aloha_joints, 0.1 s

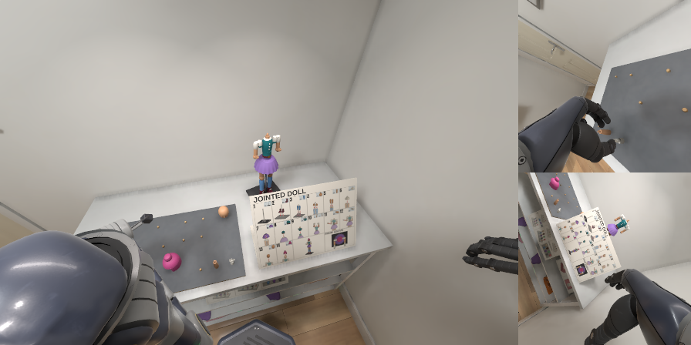R joints 91 65 -45 114 98 -100 -49, 359 -364 374, 30 -17 -94, 51 86 0, 96, tips 15 -12 123, 21 106 124, 4 106 125, -13 107 122, -28 104 102. L joints -40 0 108 116 -22 -83 8, 140 548 128, -26 2 -97, -8 -100 1, 29, tips 16 -25 125, 24 -69 126, 6 -69 125, -10 -41 66, -22 -39 59. Torso joints 602. Base. Camera 110 29 729, 69 27 -68, 36 -93 0
[-0.690, -0.002, 1.886, 2.029, -0.376, -1.453, 0.137, 0.30, 0.016, -0.025, 0.125, 0.024, -0.069, 0.126, 0.006, -0.069, 0.125, -0.010, -0.041, 0.066, -0.022, -0.039, 0.059, 1.588, 1.143, -0.785, 1.981, 1.704, -1.753, -0.861, 1.00, 0.015, -0.012, 0.123, 0.021, 0.106, 0.124, 0.004, 0.106, 0.125, -0.013, 0.107, 0.122, -0.028, 0.104, 0.102, 0.602, 0.000, 0.000, 0.000]

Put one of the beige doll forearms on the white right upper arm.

[-0.624, -0.015, 1.926, 1.929, -0.368, -1.305, -0.042, 0.30, 0.015, -0.025, 0.125, 0.023, -0.069, 0.126, 0.007, -0.069, 0.125, -0.010, -0.041, 0.066, -0.021, -0.039, 0.059, 1.588, 1.143, -0.785, 1.981, 1.704, -1.753, -0.861, 1.00, 0.015, -0.012, 0.123, 0.021, 0.106, 0.124, 0.004, 0.106, 0.125, -0.013, 0.107, 0.122, -0.028, 0.104, 0.102, 0.602, 0.000, 0.000, 0.000]
